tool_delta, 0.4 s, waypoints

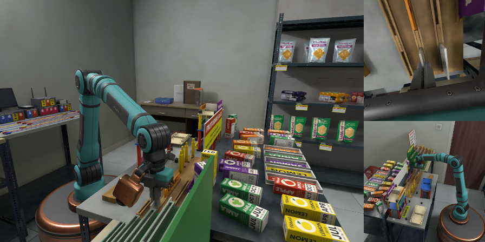R -83 417 572, 0 100 0, 93 0 -35, 2. Base. Camera 458, 0 24 97, 100 -1 0

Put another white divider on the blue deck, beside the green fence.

R509495456500500492498 B500500500
